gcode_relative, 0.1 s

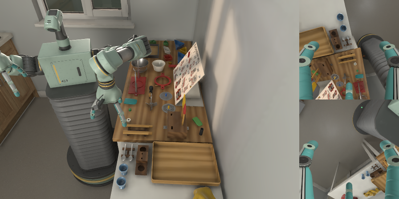R 322 -208 416, 0 0 -100, 0 100 0, 142, tips 0 -82 147, 71 41 147, -71 41 147. L 536 208 354, 0 0 -100, 0 -100 0, 142, tips 0 80 147, 69 -40 147, -69 -40 147. Base. Camera 1138 229 959, -72 16 -67, 23 97 0

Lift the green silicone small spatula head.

T2 G91 G1 X-2.6 Y16.7 Z3.3 A0.0 B0.0 C-1.0 S122.7
T2 M100 (thumb) 0.0 -1.0 0.2
T2 M100 (index) -1.9 0.6 0.2
T2 M100 (middle) 1.9 0.6 0.2
